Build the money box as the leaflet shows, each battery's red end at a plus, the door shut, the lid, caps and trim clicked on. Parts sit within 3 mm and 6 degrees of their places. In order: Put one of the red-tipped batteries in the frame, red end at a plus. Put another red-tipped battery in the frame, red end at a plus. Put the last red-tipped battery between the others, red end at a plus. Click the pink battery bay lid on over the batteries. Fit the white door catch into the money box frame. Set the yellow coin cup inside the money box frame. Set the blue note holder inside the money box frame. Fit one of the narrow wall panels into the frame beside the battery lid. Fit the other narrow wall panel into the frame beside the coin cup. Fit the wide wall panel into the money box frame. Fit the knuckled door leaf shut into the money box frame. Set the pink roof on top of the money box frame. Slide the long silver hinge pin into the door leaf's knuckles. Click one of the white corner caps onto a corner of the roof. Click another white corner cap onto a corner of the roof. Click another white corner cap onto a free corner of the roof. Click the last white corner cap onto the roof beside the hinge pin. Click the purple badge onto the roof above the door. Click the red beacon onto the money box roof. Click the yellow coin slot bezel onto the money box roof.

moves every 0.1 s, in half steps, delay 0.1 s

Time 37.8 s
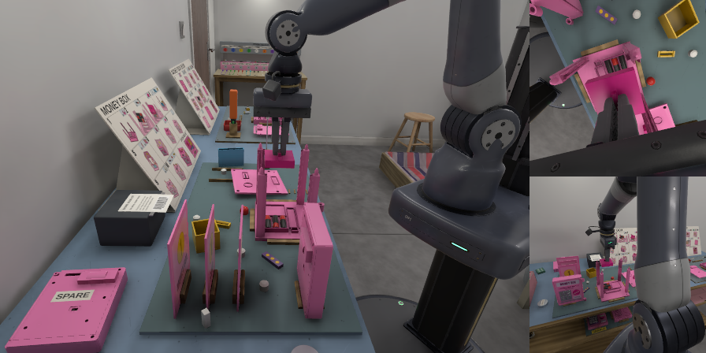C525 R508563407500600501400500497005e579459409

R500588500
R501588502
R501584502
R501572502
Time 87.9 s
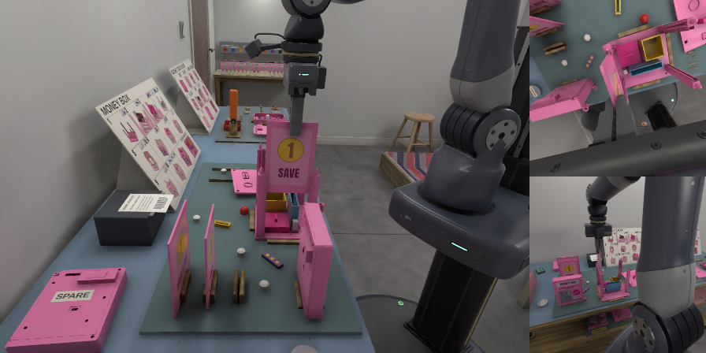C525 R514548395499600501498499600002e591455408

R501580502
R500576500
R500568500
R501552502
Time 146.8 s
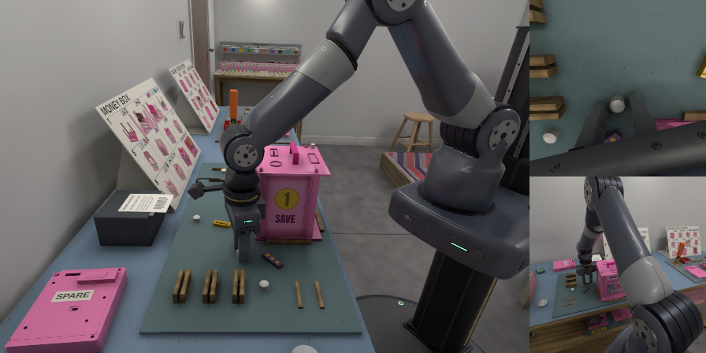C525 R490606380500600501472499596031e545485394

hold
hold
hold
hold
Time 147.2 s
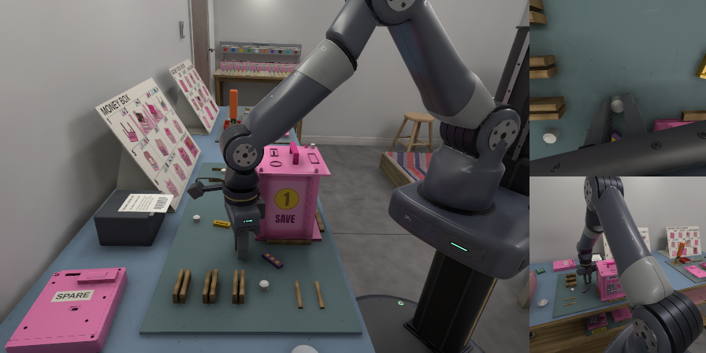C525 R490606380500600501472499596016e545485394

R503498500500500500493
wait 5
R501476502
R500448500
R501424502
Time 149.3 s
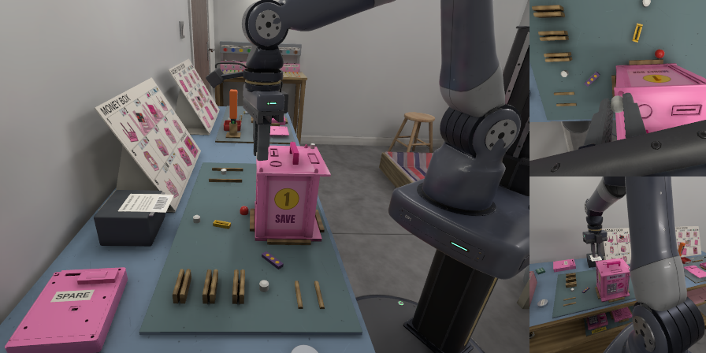C525 R499558395500600501472499596016e573462405

R502508503
hold
hold
R500502500
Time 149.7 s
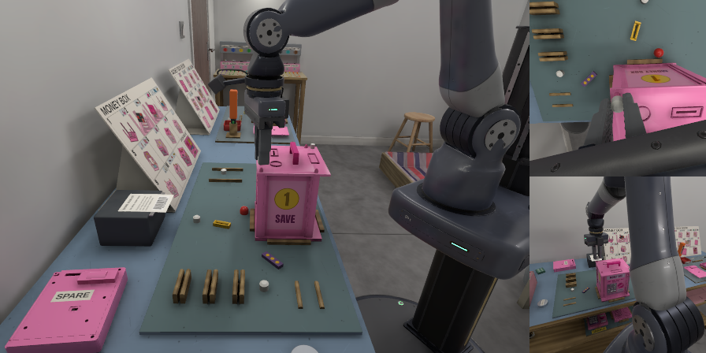C525 R499560395500600501472499596016e573462405

R498506501
R498510501
R500512500
R503514500
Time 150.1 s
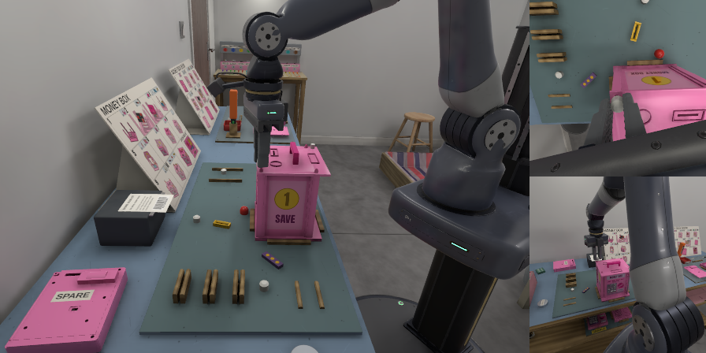C525 R499562395500600501472499596016e572462405

R503514500
R500508500500498500500
hold
R501498502500500500500
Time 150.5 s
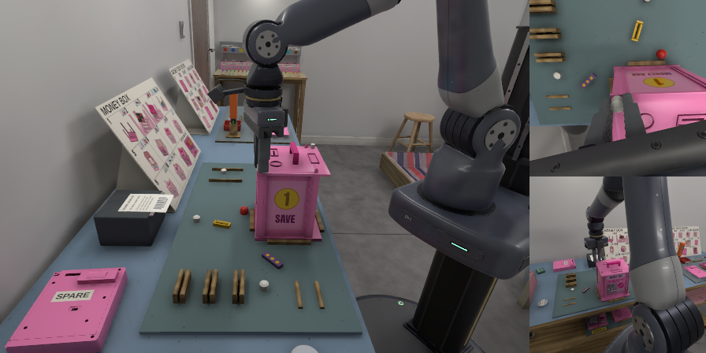C525 R499564395501600501471499596016e571463405

hold
R500500503500500500510
R500500503500500500507
hold
hold
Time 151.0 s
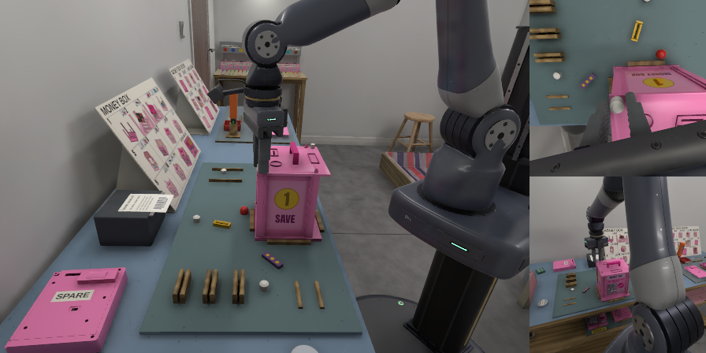C525 R499565396501600501471500596023e570463405

R502496499
R502488499
R501480502
R501478502
R501480502
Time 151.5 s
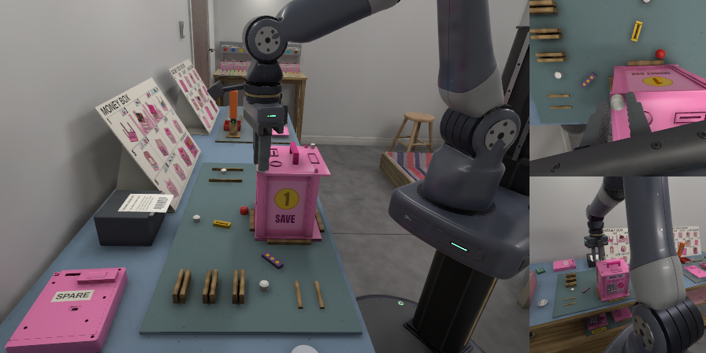C525 R499562395500600501471499596023e571463405

R500488500
hold
hold
R503500500500500500484
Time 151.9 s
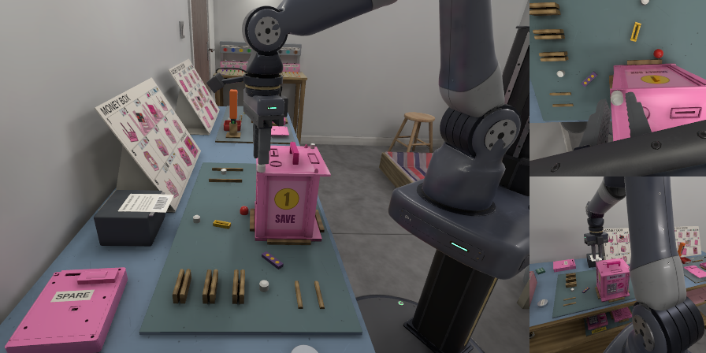C525 R498560395500600501471499596023e572462405

hold
hold
hold
hold
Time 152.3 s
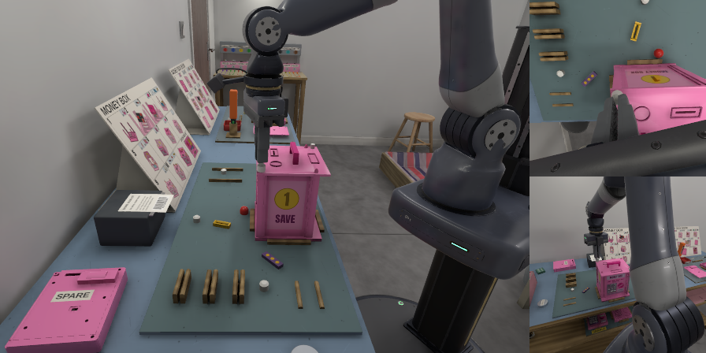C525 R499560395501600501471499596004e573462405

R501506502
R501514502
R500520500
R500518500
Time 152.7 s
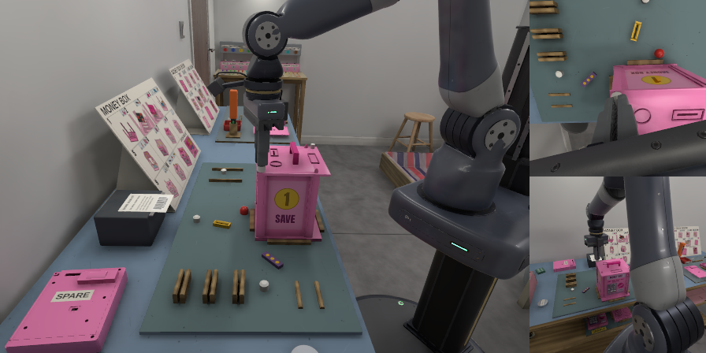C525 R499561395500600501471499596004e572462405

R501526502
R501530502500500500500
R501532502
hold
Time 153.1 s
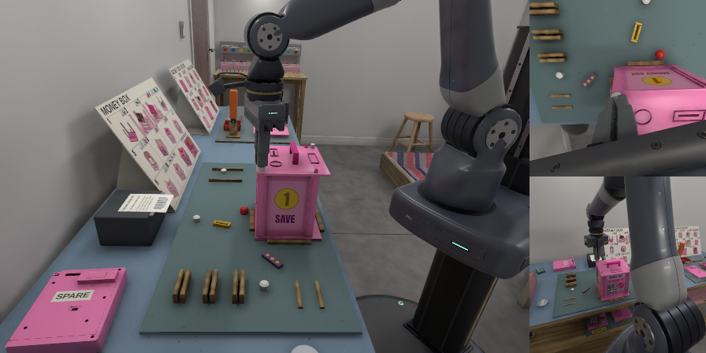C525 R499562395499600500471499596004e572462405

hold
R501502502
R501478494502500499527
R506466465
R515474431500500500500
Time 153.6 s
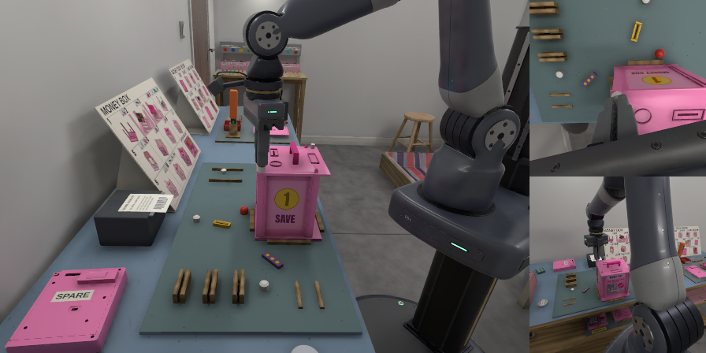C525 R499560395500600501471499596005e573462405

R516506409
R517532404
R517550407
R516558415
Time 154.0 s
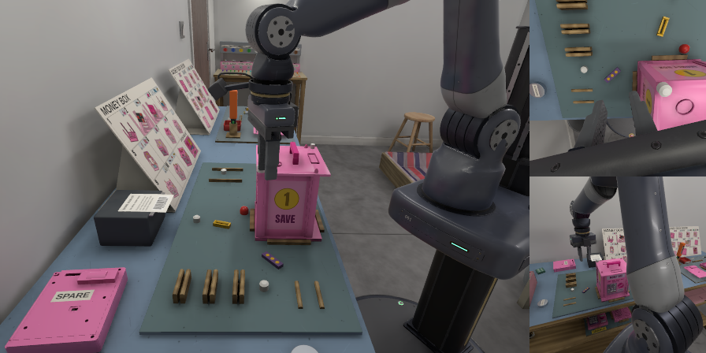C525 R502561377500600501471499596031e573463399

R513570432
R511582449
R507588470
R505586486
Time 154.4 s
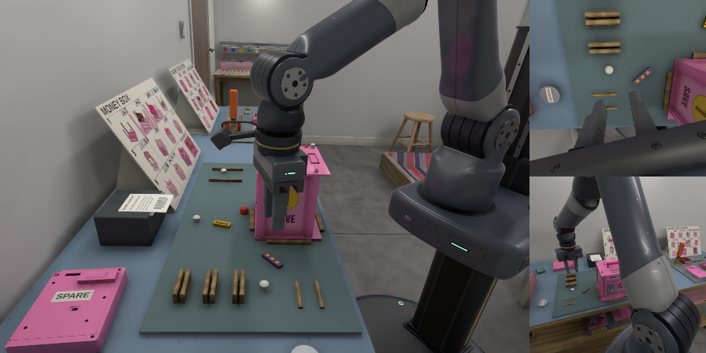C525 R505576361500600501471499596031e567468389

R502574496
R500554500
R501530502
R502508503
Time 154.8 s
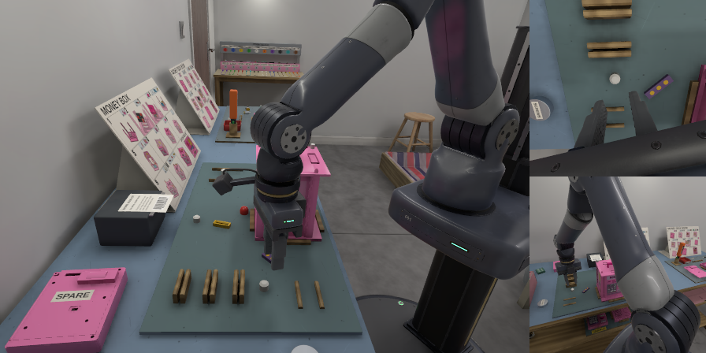C525 R505592359500600501471499596031e559475385

hold
R501498502
R500502500
R492516499
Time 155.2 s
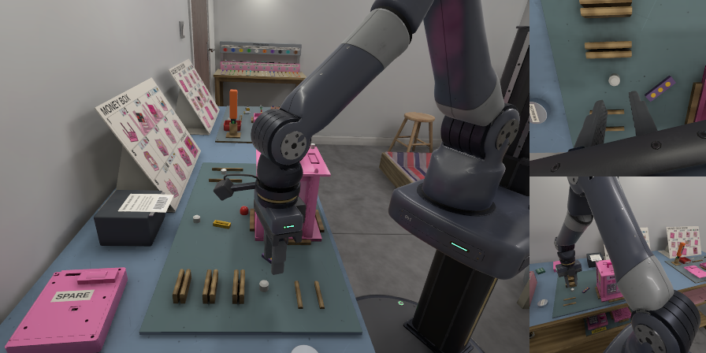C525 R505594359500600501471499596031e559475385

R485530497
R484538495
R488540497
R493538500
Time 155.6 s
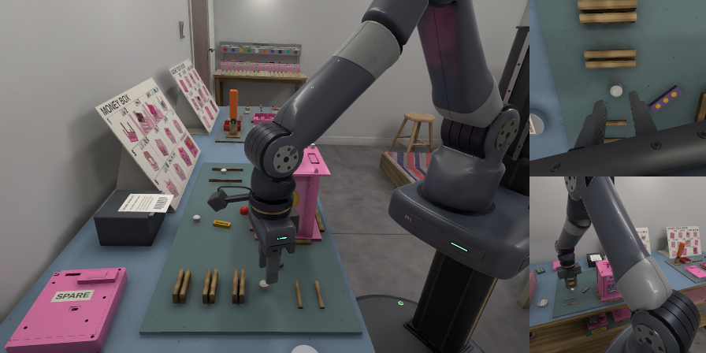C525 R502599358500600501471499596031e555480383

R498530501
R501516502
hold
hold
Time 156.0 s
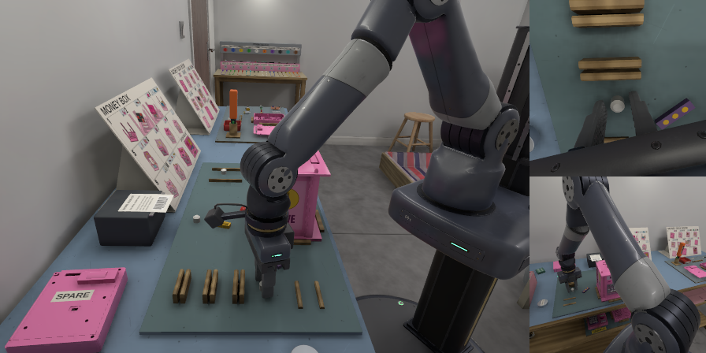C525 R501606358500600501471499596031e551484381

R500498500500500500479
hold
hold
hold
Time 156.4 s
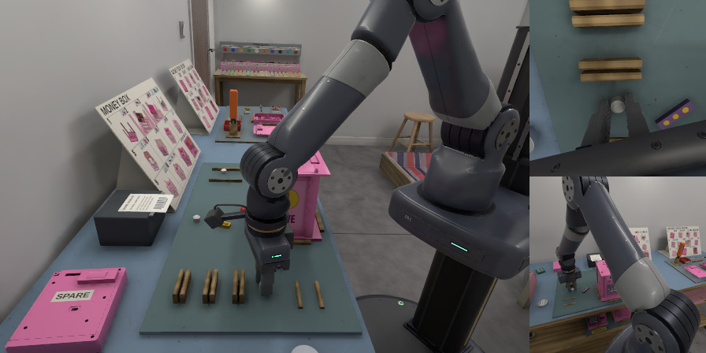C525 R501606358500600501471499596017e551484381

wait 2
R501498502498500501493
hold
R501498502500500500500
R501500502
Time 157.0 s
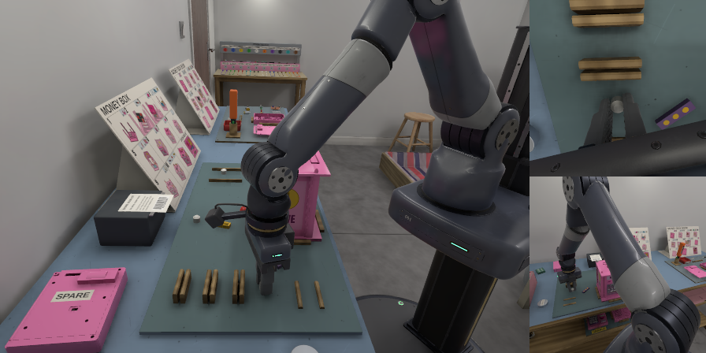C525 R501606358500600500471500596016e551484381

hold
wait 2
R501474502
R501446502
R504422505
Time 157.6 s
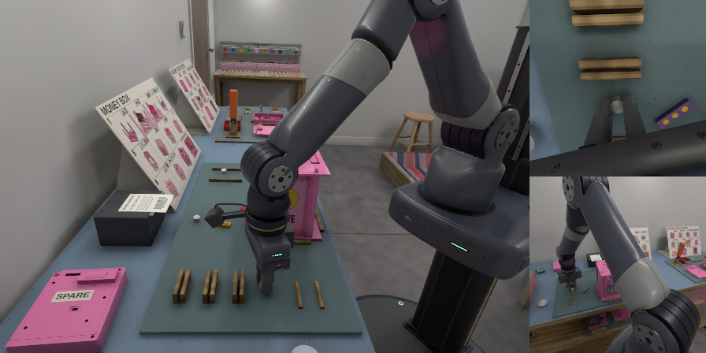C525 R501604358500600500471500596016e552483382

R507410510
R514406522
R524408535
R533420550
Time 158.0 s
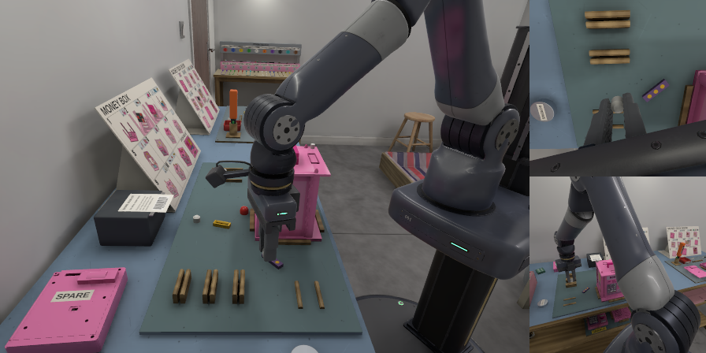C525 R503586360500600500471500596016e561473387

R542430561
R548442569
R550448572
R549452574
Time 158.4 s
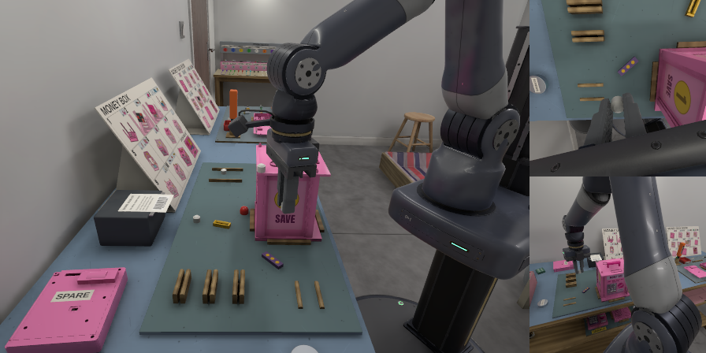C525 R511570372500600500471500596016e575462397

R550454575
R550454575
R547460568
R533488550
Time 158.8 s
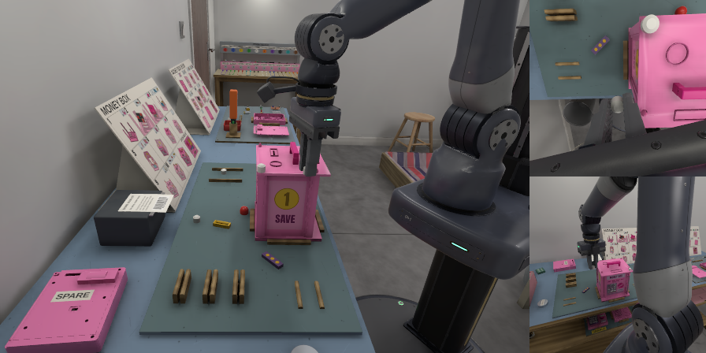C525 R522560389500600500471500596016e591455406

R519514528
R507516512
hold
hold
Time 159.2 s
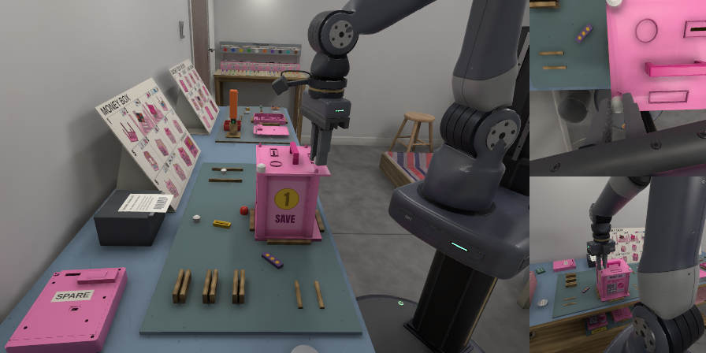C525 R527560396500600501471499596016e596454408

R500500500
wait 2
R500500500
R500502500
hold
R500500500
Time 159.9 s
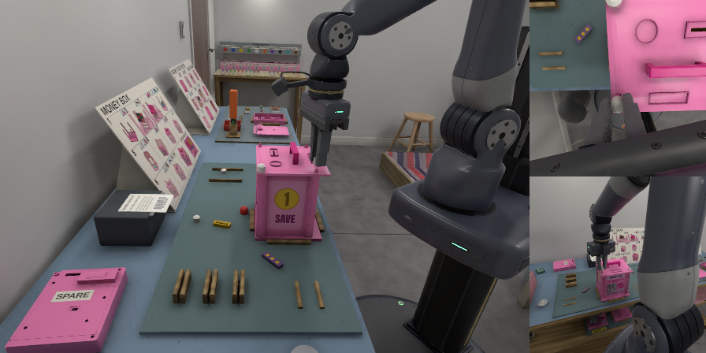C525 R527561396500600501471499596016e595454408

hold
hold
R498502501
R498506501
R500510503
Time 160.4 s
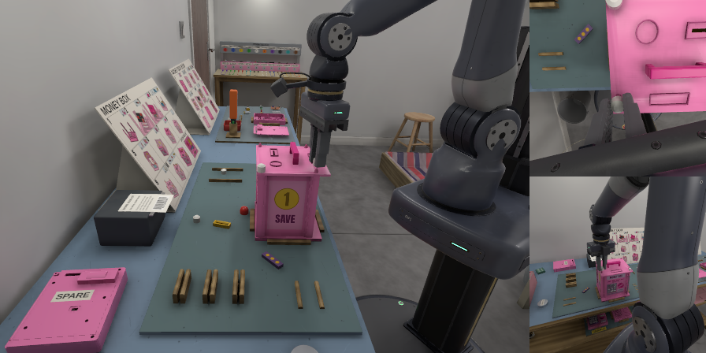C525 R527561396500600501471499596016e595454408

R501514502
R500516500
R500514500
hold
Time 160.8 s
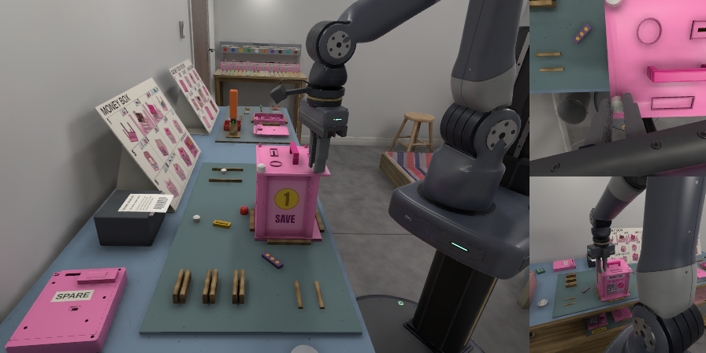C525 R527564396500600501471500596016e593455408

hold
R498500501500500500510
R498500501500500500507
hold
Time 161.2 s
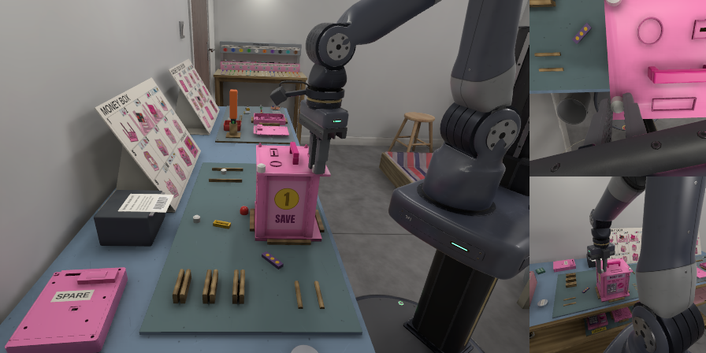C525 R527565396500600501471500596021e592455408

R501500502
R501498502
R500488500
R500480500
R501478502
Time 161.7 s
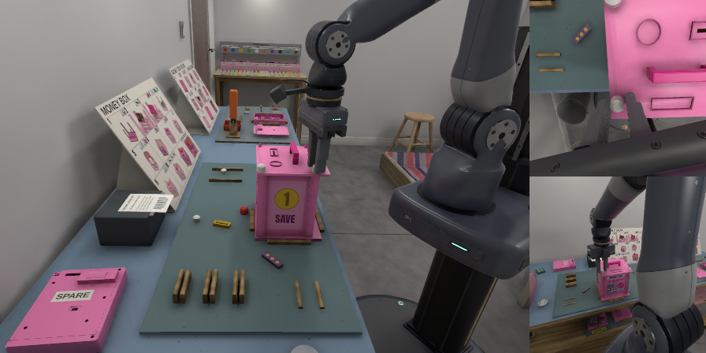C525 R526563396500600501471500596023e593455408

R501480502
R500488500
hold
hold
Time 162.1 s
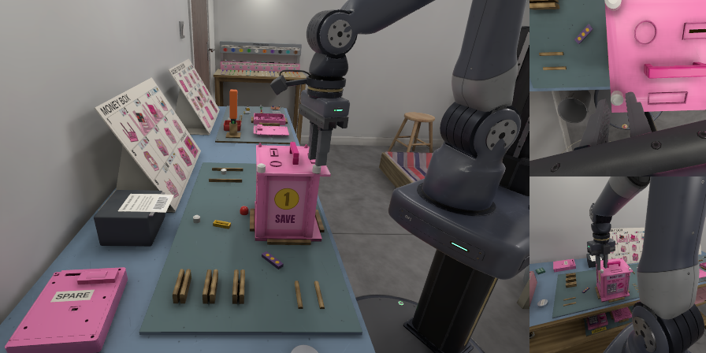C525 R526560396500600501471500596023e595454408

R501500502500500500484
hold
hold
hold
R500500500
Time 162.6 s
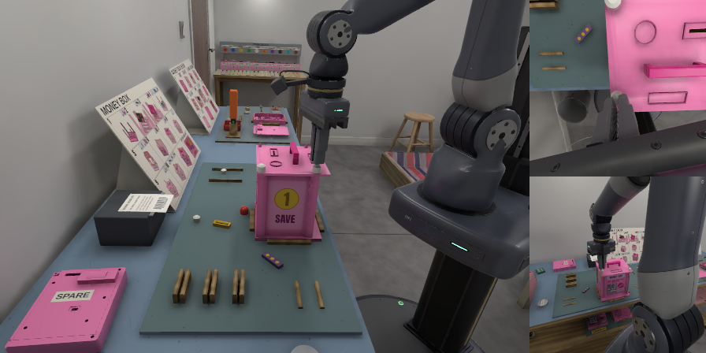C525 R527560396500600501471499596004e595454408

R500506500
R500514500
R500520500
R501520502
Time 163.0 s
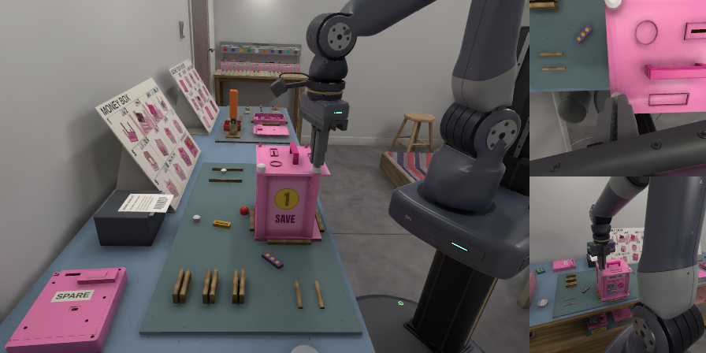C525 R526561396500600501471499596004e594454408

R501524502
R501532502
hold
R501532502
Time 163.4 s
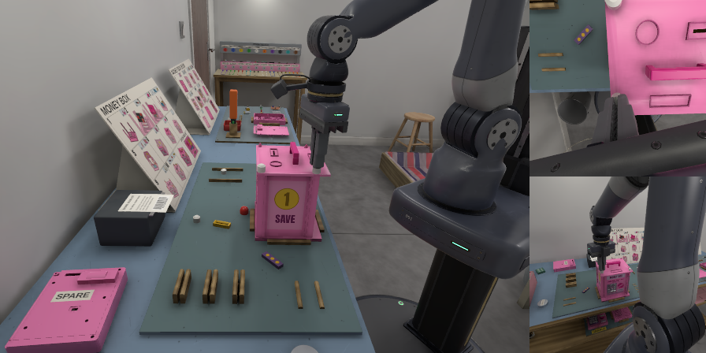C525 R526562396499600500471500596004e594454408

hold
hold
R501506502
R495480504502500499527
R469460509
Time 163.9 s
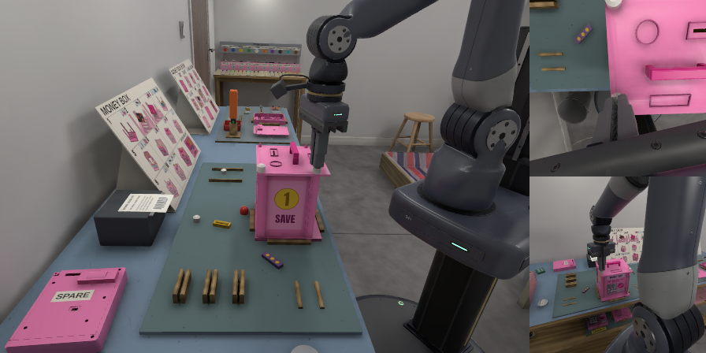C525 R526561396500600501471500596004e594454408

R441452515
R417478520
R404504526
R401518525
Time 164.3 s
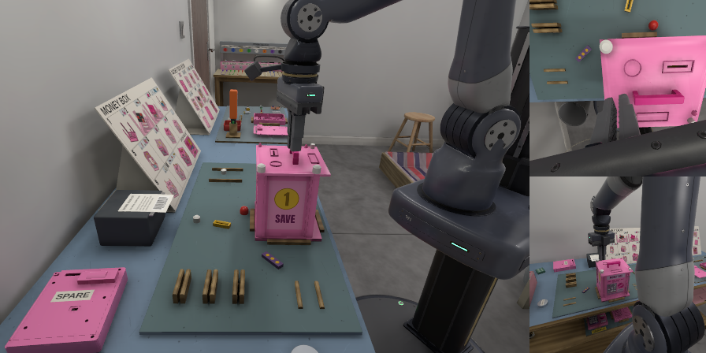C525 R512555399500600501471499596011e588456408

R399520527
R402518527
R403518524
R401522525
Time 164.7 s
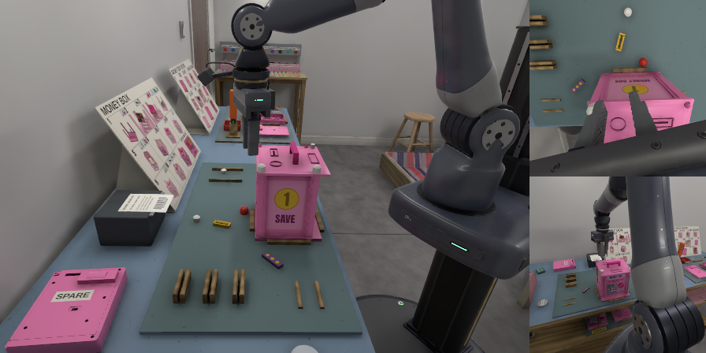C525 R490559405501600501471499596031e569464408

R405528525
R416542522
R431556518
R451570512
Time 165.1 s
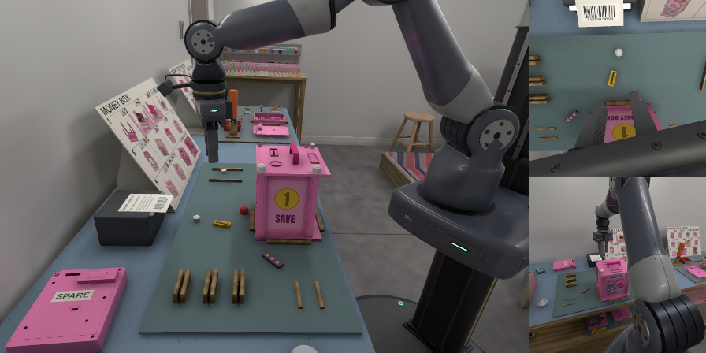C525 R470567410501600501471499596031e551477410

R470580507
R488584504
R498582501
R503568500
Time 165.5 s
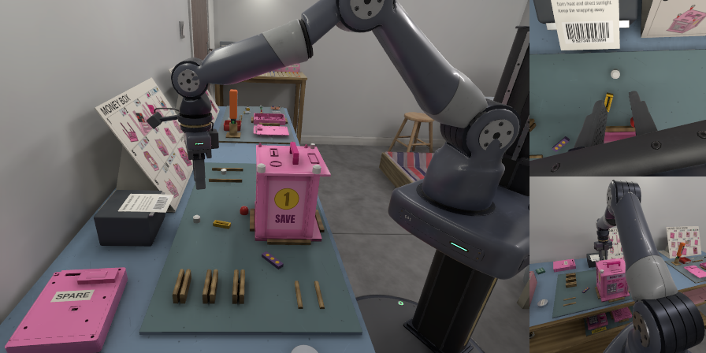C525 R464585411501600501471499596031e541488411

R503550500
R503526500
hold
hold
